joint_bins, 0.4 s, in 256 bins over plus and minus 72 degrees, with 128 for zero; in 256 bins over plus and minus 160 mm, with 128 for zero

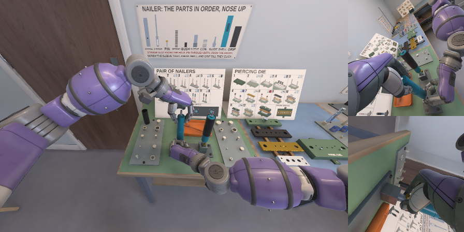R joints 90 37 -107 117 -33 -40 22, 489 42 854, 93 14 -34, -15 99 1, 6, tips 15 32 124, 16 61 125, 6 44 72, -10 40 63. L joints 94 41 -57 110 81 -71 -4, 491 44 994, 2 -4 -100, -40 92 -5, 19, tips 15 -30 124, 24 -63 125, 6 -66 124, -10 -43 56. Torso joints 409. Base. Head 10 42. Camera 177 15 1296, 73 13 -67, 17 -99 0

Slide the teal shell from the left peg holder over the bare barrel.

128 128 128 128 128 128 128 0 128 124 131 127 132 131 128 128 125 128 128 125 128 128 128 128 128 128 128 11 128 132 131 128 126 129 128 126 130 128 128 128 128 128 128 128 128 128
